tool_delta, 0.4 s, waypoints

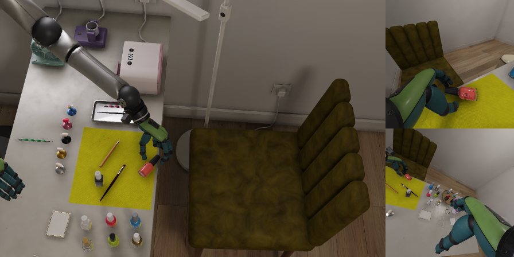R -415 1204 552, 0 100 0, 92 0 -39, 96, tips 15 -12 123, 21 106 124, 4 106 125, -13 107 122, -28 104 102. L -33 1490 769, -9 85 -52, -99 0 17, 45, tips 15 -18 124, 23 -78 125, 6 -78 125, -10 -40 65, -21 -39 59. Camera 1509, 6 86 51, 100 -6 0

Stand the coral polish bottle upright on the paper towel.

R500500500 L498510499500500500487t500495500i500509500m500509500r500500502l500500501
